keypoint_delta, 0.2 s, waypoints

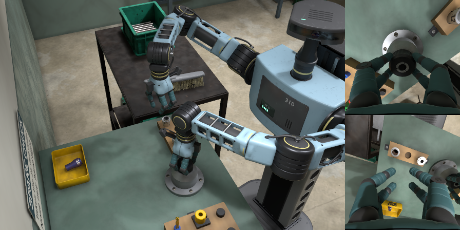R -42 853 923, 0 100 0, 65 -1 -76, 27, tips 19 -21 131, 19 22 131, -19 22 131, -19 -22 131. L 38 933 724, 0 100 0, 47 0 88, 36, tips 19 26 130, 19 -26 131, -19 -26 130, -19 27 131. Base. Camera 1025, 0 70 72, 100 0 0

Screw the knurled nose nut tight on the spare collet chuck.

R500500500499500499500500500t500500500i500500500m500500500r500500500 L499500499516500455487500547t500475491i501538481m501536483r501462482 B500500500
